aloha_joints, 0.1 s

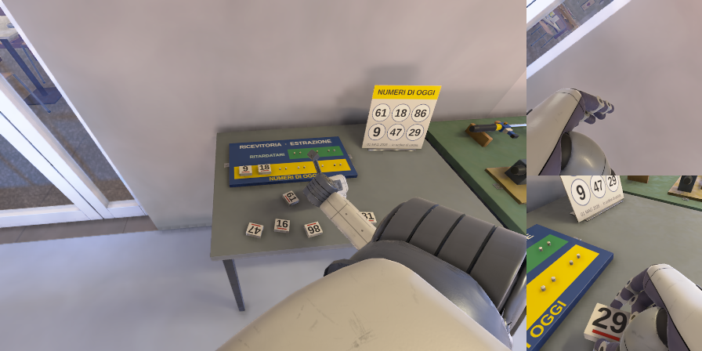R joints -19 25 16 111 -17 -83 120, 375 -554 74, 49 -22 -84, -40 -92 1, 23, tips 15 21 124, 15 72 125, 6 45 63, -10 42 57, -22 42 51. L joints 42 24 -17 129 -139 55 -73, 528 48 594, 21 -97 11, -98 -21 -4, 96, tips 15 12 123, 21 -106 124, 4 -106 125, -13 -107 122, -28 -104 102. Torso joints 920. Base. Head -40 48. Camera 111 -50 712, 52 -43 -74, -64 -77 0
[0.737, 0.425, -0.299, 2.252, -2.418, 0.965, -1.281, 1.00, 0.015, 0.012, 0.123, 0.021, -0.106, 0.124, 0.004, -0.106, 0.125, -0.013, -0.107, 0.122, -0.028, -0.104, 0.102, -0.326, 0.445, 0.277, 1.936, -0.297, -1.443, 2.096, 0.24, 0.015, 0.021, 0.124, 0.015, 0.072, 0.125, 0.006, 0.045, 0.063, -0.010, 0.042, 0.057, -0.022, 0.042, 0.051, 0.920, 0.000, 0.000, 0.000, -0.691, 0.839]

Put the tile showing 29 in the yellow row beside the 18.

[0.736, 0.425, -0.299, 2.252, -2.418, 0.965, -1.282, 1.00, 0.015, 0.012, 0.123, 0.021, -0.106, 0.124, 0.004, -0.106, 0.125, -0.013, -0.107, 0.122, -0.028, -0.104, 0.102, -0.345, 0.505, 0.273, 1.916, -0.200, -1.304, 2.010, 0.08, 0.016, 0.035, 0.121, 0.016, 0.057, 0.122, 0.006, 0.045, 0.063, -0.011, 0.042, 0.057, -0.021, 0.041, 0.052, 0.920, 0.000, 0.000, 0.000, -0.691, 0.838]
